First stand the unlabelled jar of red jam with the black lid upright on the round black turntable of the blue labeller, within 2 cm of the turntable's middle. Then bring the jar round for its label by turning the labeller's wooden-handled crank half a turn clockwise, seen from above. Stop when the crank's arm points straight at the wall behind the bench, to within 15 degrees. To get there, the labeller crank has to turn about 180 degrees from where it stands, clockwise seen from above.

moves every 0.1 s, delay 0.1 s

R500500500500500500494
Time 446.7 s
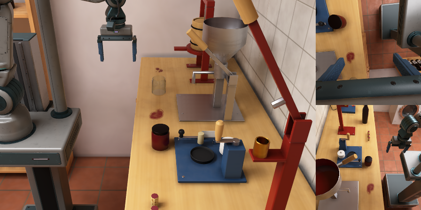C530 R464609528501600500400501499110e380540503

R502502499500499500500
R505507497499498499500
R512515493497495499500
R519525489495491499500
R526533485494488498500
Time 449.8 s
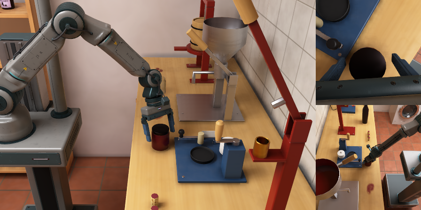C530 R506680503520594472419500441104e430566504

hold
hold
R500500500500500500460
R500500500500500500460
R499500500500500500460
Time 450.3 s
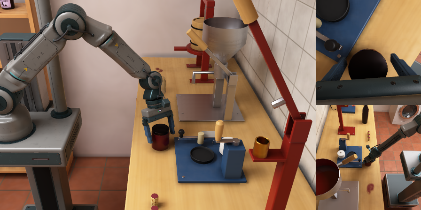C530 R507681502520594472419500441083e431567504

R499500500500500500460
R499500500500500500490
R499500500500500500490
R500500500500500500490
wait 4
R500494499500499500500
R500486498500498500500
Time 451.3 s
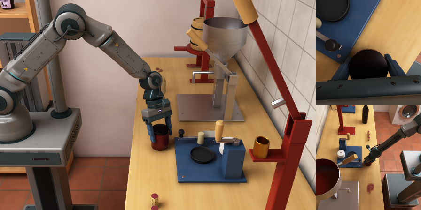C530 R507681502520594472419500441071e431567504

R502472494500495499500
R504462490500494499500
R509462483500493500500
R516470479500493500500
R525482473500493500500
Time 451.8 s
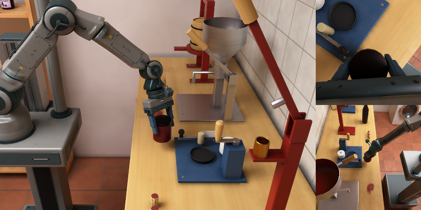C530 R509666497522594474425500434071e425562499

R532491470500493500500
R538497471500492500500
R543499475500492500500
R547500481500492499500
R548502488500492499500
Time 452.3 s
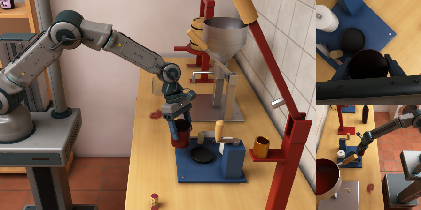C530 R528663483525594478435499424071e432570489

R543507495500493499500
R536512503500493499500
R524513507500495499500
R513510507500497500500
R505504504
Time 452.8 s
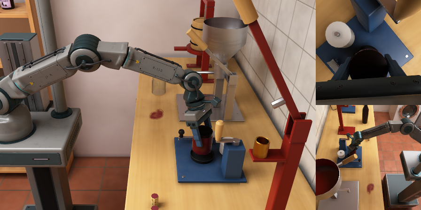C530 R546669482528594481443500418071e445588487

hold
R499498501
hold
R499499501
R500505501
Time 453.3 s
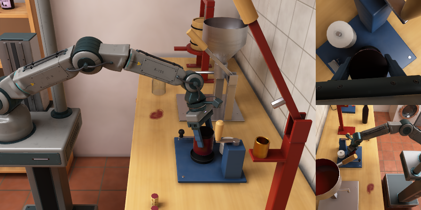C530 R547669483528594481444500417071e446590487

R500511501
R500513501
R500511500
R499508500
R499505500
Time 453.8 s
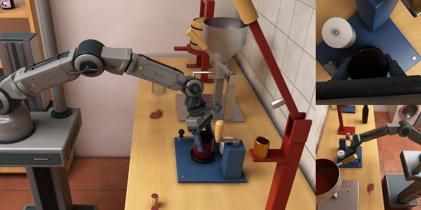C530 R547675483528594481444500417071e447592487

hold
R499502500500499500516
hold
hold
hold
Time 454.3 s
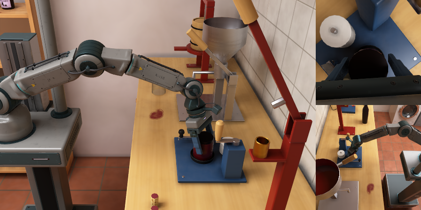C530 R547676483528594481444500417087e448593487

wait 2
R500493500
R501484500500500498500
R502470499497497492500
R501461497494493485500
R499455491492489478500
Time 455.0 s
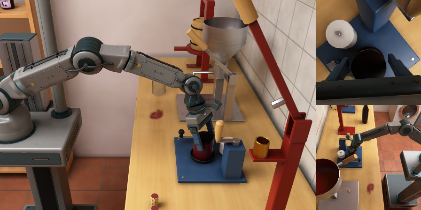C530 R548670483533592480446501416087e445588488

R496457485491488476500
R494469484493490480500
R494481488495494487500
R495489489496496491500e488486510
R495490489496496491500e491489516
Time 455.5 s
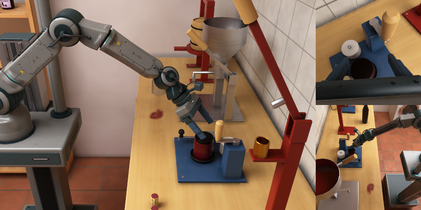C530 R546653477565573477462505408087e431568492

R493492488497496491500e493492528
R493491489497496491474e496497544
R494490489496495491500e500505554
R496486487496495489500e503510552
R496486486496495489500
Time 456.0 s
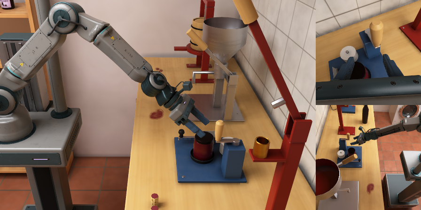C530 R543648471577560479470505405061e428565508

R496485485495495488500
R499487485494495488500
R507490486494494486500
R516493488495494487500
R524498491497496491500e520526500
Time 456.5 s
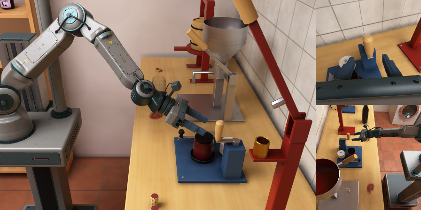C530 R542642466588543482479502402061e432572522

R528501494498499495500
R525503496
R518503497500500500461
R508501497
hold
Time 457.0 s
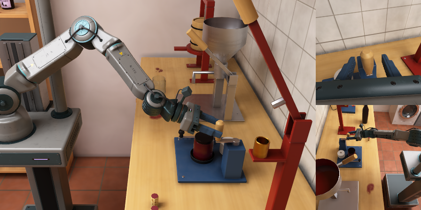C530 R554642462593532485484500401059e440582520

hold
hold
R500499500500500500495
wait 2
R500500504
R501500509
R503500518
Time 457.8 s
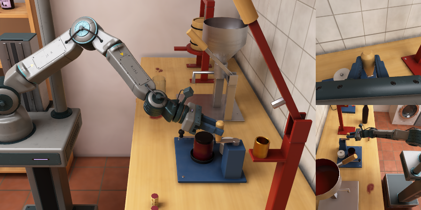C530 R555642462593533485484500401027e440582519

R507500528
R515500535e500507516
R522501537e503510514
R528501529
R529501520
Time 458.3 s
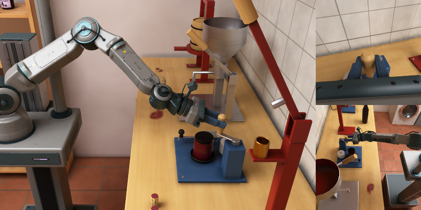C530 R559642472593533484483500401027e440584526

R533501513
R534501506
R534501499
R534502495500499500508
R533502491
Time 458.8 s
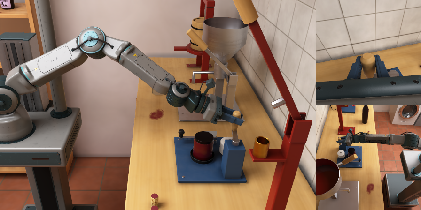C530 R576642477593533485484500401027e445591520

R532503487500499500500
R528504484
R525505483
R519505486500499501500
R514503489
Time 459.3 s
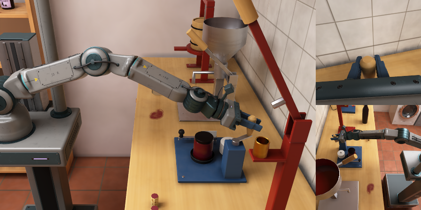C530 R589642468593532485484500401028e452600499

R510504493500499500500
R508503493e500517466
R506500490e499518466
R505498486e499516474
R502498489e499509485
